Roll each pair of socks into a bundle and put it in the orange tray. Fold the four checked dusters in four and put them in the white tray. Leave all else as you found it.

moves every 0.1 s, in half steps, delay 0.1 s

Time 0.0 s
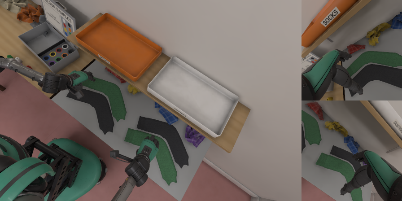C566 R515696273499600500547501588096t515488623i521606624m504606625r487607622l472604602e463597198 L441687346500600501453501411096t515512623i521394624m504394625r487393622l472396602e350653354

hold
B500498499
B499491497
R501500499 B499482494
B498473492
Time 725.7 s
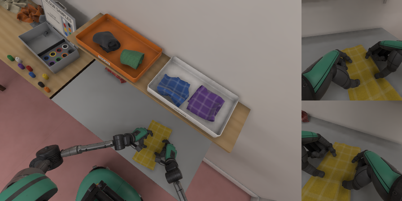C566 R543741280461588525553499585045t518506624i515587625m506544574r490541566l479539559e572685166 L526737290548584475451502413039t515490625i515416626m506457574r490460566l479461559e407712264

L500508500
Rt498502500 L500510500
Rt498510500i500492500m500500499r500500498l500500499 L500510500e498498504
Rt498520499i500482499m500500497r500500497l500500497 L500510500
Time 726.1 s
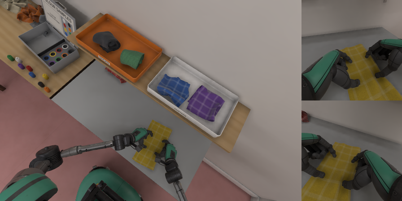C566 R543741280461588526553499585044t518506624i516587626m506544574r490541566l479539559e572685166 L525739290548584475451502413039t515490625i515416626m506457574r490460566l479461559e407712264

Rt499526497i501476497 L501510502
Ri501481496m500500497r500500497l501500497 L500510500
R500500500t499511498i501491498m500500497r500500497 L500500500
Rt498502500i499500500m500500497l501501498 Lt498500500
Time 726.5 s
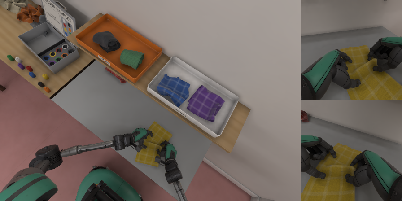C566 R542741280461588525553499585009t517530622i517565624m506544571r490541563l479539556e572685166 L526740290549584475451502413039t517491625i515416626m506457574r490460566l479461559e406712264

Ri499501501m500500497r500500497l500500498
Rt499501500i499499500m500500497l500500498
R500498500t500502500m500500497r500501497l500500498 Lt498500499
Rt500503500i500497500m500500497l500501498
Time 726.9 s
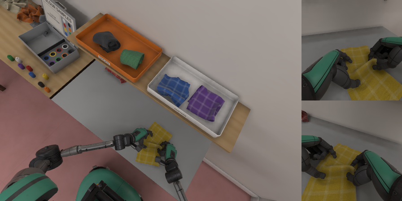C566 R543741280461588525553499585006t516532622i516563624m506544567r490540559l479540553e572685166 L526740290548584475451502413040t516491625i515416626m506457574r490460566l479461559e407712264

Rt500500501i500500501m500500497r500501498 Lt499499500i500501500
Rt500498501i500502501m500501500r499501500l500501500 Lt500494500i500506500m500500499r500500499l500500499
Rt500499501i500501501m500500502r499500501l500500502 L500504500t500489500i500511499m500500497r500500497l500500497
Rm500500503r500500502 L500506500t500491499i500508499l501500497
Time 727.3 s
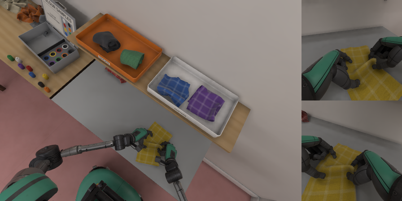C566 R543740280461588525553499585005t516533623i516562624m507544564r490542557l479541552e572685166 L526740290548584475451502413037t516490624i515417626m506457574r490460566l479461559e407712264

Rt499500500m500499503r500500503l500499502 L500508500t499493500i500505500m500500497r500500497
Rt499500500m500500503r500500503l501499502 L500508500i500502500m500500497r500500497l501499498
Ri499500500m500500503l501499502 L500508500m500500497
Rt500499501m500500503r500499502l501500502 Lr500499499l500500499
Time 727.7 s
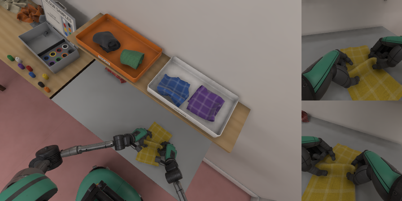C566 R543740280461588525553499585005t516533623i516563625m507544567r490542560l478540554e572685166 L526740290549584475451502413026t518482624i515425625m507457571r490460562l479460556e407712264

Ri500501500m500500503r500499502l500500502 Lm500499500l500500501
Lm500500502r500500501
Rr500500501 Lt497499500r500500502l500501502
Rm500500501r500500501l500500501 Lm500500502
R500502500 Lm500500502r500500502
R500506500m500500501r500500501 Ll500500501
R500508500l501500501 Li499500500
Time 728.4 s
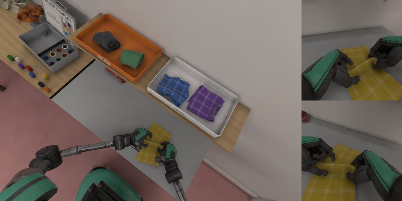C566 R542740280461588525553499585006t516533624i516564625m507544572r490541564l478540558e572685166 L526740290549584474451502413025t518482624i516426625m506456571r490459563l479461557e407712264

R500510500 Lm500500501
hold
R500510503
hold
Ri499500500 Lr500500501l500500501
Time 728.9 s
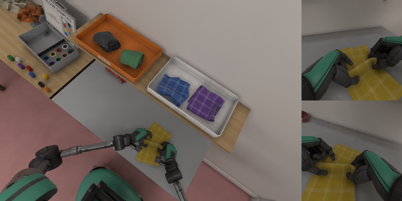C566 R543740280461588526553499585006t517533624i516564625m507544572r490541564l479539558e572685166 L526740290549584475451502413025t518481624i515426625m506457572r490459564l478461558e407712264

R500510500
Rt499505499i500494499 Lt498493499i501506499
Rt500514495i502485495m500500498r500500498l500500498 L500510500t499483497i502516497m500500498r500500498l501500498
Rt501523491i504477491m500500497r500500497 Lt500473493i503525493m500500497r500500497
Rt501522490i504479491m500500497l500500498 Lt500474492i503523493m500500497l501499497
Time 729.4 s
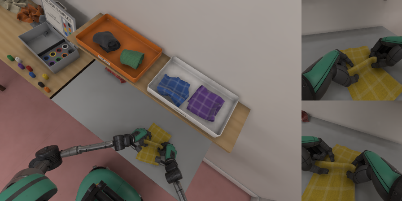C566 R543741280461588525553499585000t517539622i516556623m507544571r490541563l479540557e572685166 L525741290549584475451502413009t519471623i516437623m507457571r490459564l479461557e406712264

R500508500m500500497r500500497l501501498 Lt499482494i502516495m500500497r500500497
Rm500500497l501501498 L500504500t499486495i502513495m500500497l500500498
Rt501521491i504480491m500500497r500500497l501501498 L500506500t499484494i502514494m500500497r500500497l500500498
R500510500m500500497l500500498 L501508502t500483493i503516493m500500497l500500498
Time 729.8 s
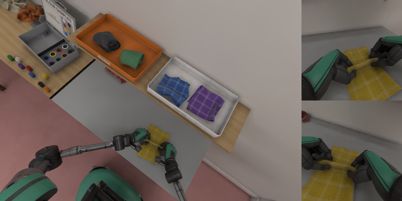C566 R542741280461588526553499585000t517540622i516556623m507544568r490541561l479540555e572685166 L525741290549584475451502413000t518461621i517445622m507457568r490459561l479460555e406712264

Rm500500497r500501497l500500498 L501510502t500483493m500500497r499499497l500499498
Rt501522491i504479491l500500498 Lt499482493i501517493l500499498
Rm500501498l500501498 Lm500499498r500499498
Rt501522490i504479490r500501499 L500508500r500499498l500499499
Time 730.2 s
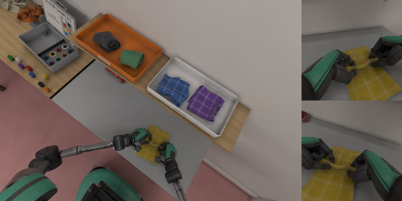C566 R542741280461588526553498585000t517540622i516556623m507544564r490541557l479541552e572685166 L526741290549584475451502413000t519460621i523445623m507456564r490459558l479459552e406712264

R500512500t501523490i504478490 Lt501482492i500519491m500499499l500499499
Rr499501499 L498512501t501481492i501520491r500499499
Rr499501499
R500510500i504477489
L497512502t502480492i504521491
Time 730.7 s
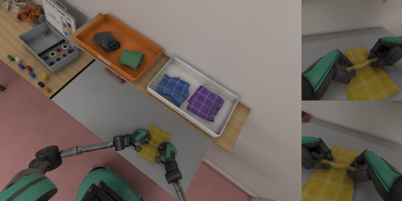C566 R542741280461588526553498585000t517540623i516556624m507545563r490543556l478542551e572685166 L526741290549583475451503413000t516460622i516445623m507455563r490457556l478458551e407712264

hold
L498510501i504521490
Lt502478491i504522490
Li504522489
Li504523489
Lt502478490
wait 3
R500490500499500498500 L498490501501502504500
R499466498500500497500 L498466501503506505500
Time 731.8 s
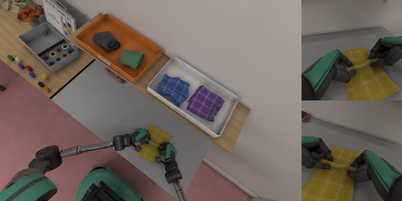C566 R542741280461588526553498585000t517540623i516556624m507545563r490543556l478542551e572685166 L526740290549584475451502413000t516460622i516445624m507455563r490457556l478458551e406712264

R499436498505498494500t501523489 L503436500509512503500t502481492i504521491
R498418494507498493500t500517493i503484493 L503418498514516502500t501489496i502513495
R496414488509498492500t499509497i501491497m500500499 L503414493517520503500t501492498i502510497
R497416485510498490500 L501416492518522502500t501491497
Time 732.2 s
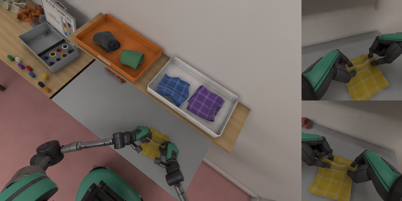C566 R542729280464589528552494585000t517540623i516556624m507545563r490543556l478542551e574682164 L526729290545586477445506417000t515460623i516445624m507455563r490457556l478458551e408709269

R499416484510496490500t500510496i502490496e514466478 L505416489518518502500
R500416483510496490500t499509497i501491497e515462480 L505416487517512500500t501490497
R503416481509496492500 L507416483513508498500
R506420481506498491500 L507420483510504498500e527480525
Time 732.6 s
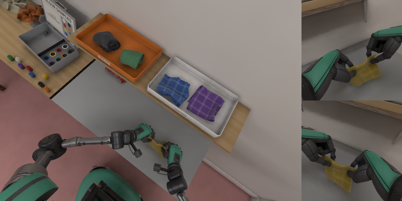C566 R542710277471589534549483586000t517540623i516556624m507545562r490543556l478542551e577675159 L526710288541589483434517426000t516461623i517445625m507455563r490457556l478458551e411704276

R506430484504498492500 L506430484510504498500i501511496
R504448488503498493500i502491497 L505448487
R503472493502498496500 L504472492503500498500
Rt499510497 L502490499502500499500
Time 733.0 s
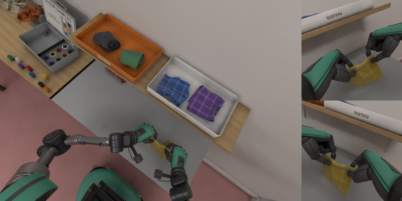C566 R544695273476590537546477586000t517540623i516556624m507545562r490543556l478542551e579669156 L528695285543590489433523430000t516461624i516445625m507455563r490457556l478458551e416701280

L500500500
Ri501490496
hold
Rt499510496
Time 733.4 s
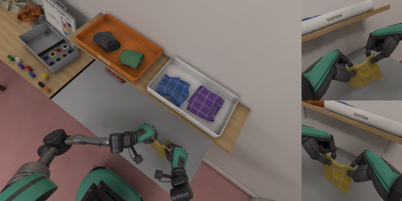C566 R544695273476589538546476586000t517540624i516556625m507545562r490543556l478542551e579668156 L528694285543590489433523430000t516461624i516445625m507455563r490457556l478458551e417701280

hold
hold
hold
hold
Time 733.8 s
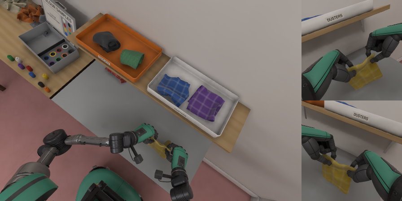C566 R544695273476589538546476586000t517540624i516556624m507545562r490543556l478542551e579668156 L528695285543590489433523430000t516461624i516445625m507455563r490457556l478458551e417701280

hold
hold
hold
hold
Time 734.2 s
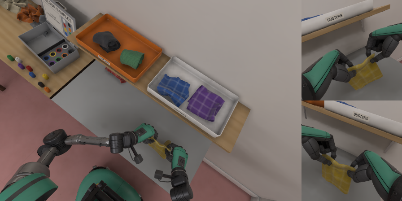C566 R544695273476589538546476586000t517540624i516556624m507545562r490543556l478542551e579668156 L528695285543590489433523430000t516461624i516445625m507455563r490457556l478458551e417701280

hold
hold
hold
hold
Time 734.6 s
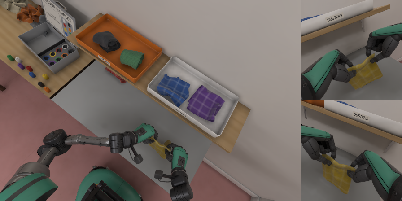C566 R544695273476589538546476586000t517540624i516556624m507545562r490543556l478542551e579668156 L528695285543590489433523430000t516461624i516445625m507455563r490457556l478458551e417701280

hold
R503478498 L505478497
R509454496 L511454495
R515432494499500498500 L515432494501502502500
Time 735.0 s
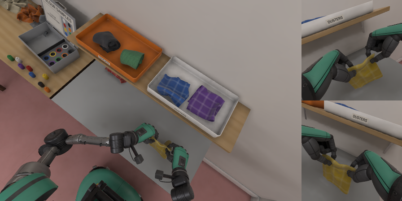C566 R544691273476589538546476586000t517540624i516556624m507545562r490543556l478542551e579668156 L529691284543590489433524430000t516461624i516445625m507455563r490457556l478458551e418700281

R517420493 L517422493502502503500
R519414492499498498500 L519416492
R520414493499498496500 L520414491503502500500
R520412493e506466508 L521414492
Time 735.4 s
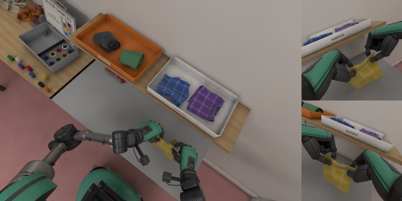C566 R549674271477590537545476586000t517540624i516556624m507545562r490543556l478542551e580662156 L533675283542590490432523431000t516461624i516445625m507455563r490457556l478458551e430694285

R521414495499498498500 L523414494501502502500
R522416497 L524416496
R523416498499500498500 L524416496503502500500
R526416499499500498500 L525416497e539424517
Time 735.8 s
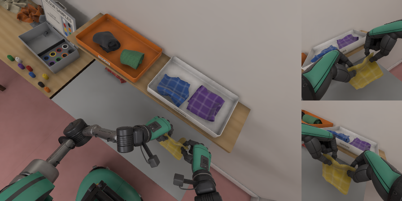C566 R553656270478591536544476587000t517540624i516556624m507545562r490543556l478542551e581655158 L538656281541591490431524432000t516461624i516445625m507455563r490457556l478458551e444682288

R527416501499498498500 L527418501e526410521
R529420507 L532422507500500500500t501488496i502513495e520408518
R532428514 L535428515500502500500t501490497i502511496e514410512
R532444522 L534444520t501488496i502513495e508424509
